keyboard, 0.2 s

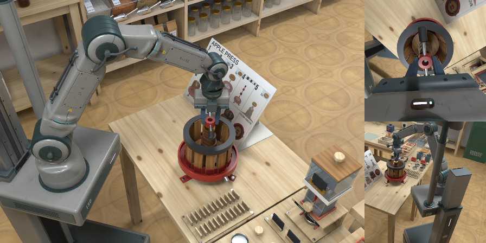R 92 898 931, 0 100 0, 100 0 -2, 36. Base. Camera 1936, 0 70 72, 100 0 0

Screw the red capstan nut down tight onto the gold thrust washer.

> f1 z10
